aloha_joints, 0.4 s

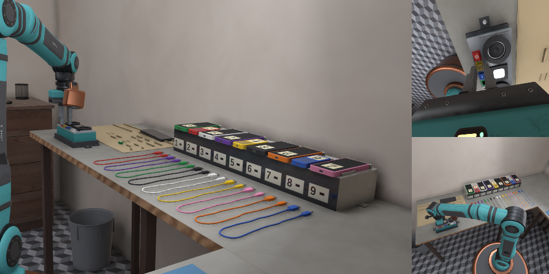R joints -72 0 108 0 71 140, 240 555 73, 0 0 -100, 93 37 0, 17. Camera 289 -1100 360, 29 94 -20, 96 -29 5
[-1.258, 0.004, 1.893, 0.000, 1.247, 2.451, 0.15]

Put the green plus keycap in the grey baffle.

[-1.118, -0.008, 1.859, -0.006, 1.289, 2.196, 0.20]
